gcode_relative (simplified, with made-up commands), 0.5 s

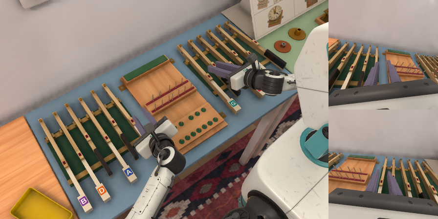R 528 -174 970, 88 4 -47, -1 -99 -10, 30. L 526 180 987, 87 -21 -45, -4 -94 35, 29. Base. Camera 72 448 1870, 41 -33 -85, -63 -78 0

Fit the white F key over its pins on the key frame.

T1 G91 G1 X4.9 Y9.9 Z-9.1 A-4.9 B7.1 C-4.4 S29.8
T2 G91 G1 X10.6 Y6.4 Z-27.7 A17.3 B5.8 C-1.0 S29.2
